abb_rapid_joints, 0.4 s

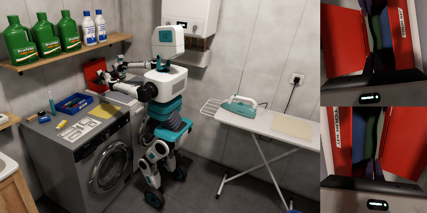R joints 86 14 -97 37 64 -31 127, 849 -170 95, 83 9 -55, 55 6 83, 5. L joints 83 -2 -88 31 56 -30 136, 828 -2 97, 82 -25 -52, -55 -6 -83, 5. Torso joints 326. Base. Camera -746 1199 939, 49 -71 -51, -81 -58 3
T_ROB_R: MoveAbsJ [86.1,13.5,-96.7,37.5,63.5,-30.6,126.8], vmax, fine, tool0;
T_ROB_R: g_MoveTo 4.9;
T_ROB_L: MoveAbsJ [82.7,-2.3,-88.4,30.6,56.5,-30.0,136.0], vmax, fine, tool0;
T_ROB_L: g_MoveTo 4.6;
Set_torso [325.8];
Set_base [0.0,0.0,0.0];

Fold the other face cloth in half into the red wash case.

T_ROB_R: MoveAbsJ [86.7,13.3,-94.5,36.8,74.3,-42.0,116.3], vmax, fine, tool0;
T_ROB_R: g_MoveTo 0.0;
T_ROB_L: MoveAbsJ [82.4,-1.8,-83.6,31.7,66.2,-40.0,127.8], vmax, fine, tool0;
T_ROB_L: g_MoveTo 0.0;
Set_torso [327.6];
Set_base [0.0,-0.1,0.0];
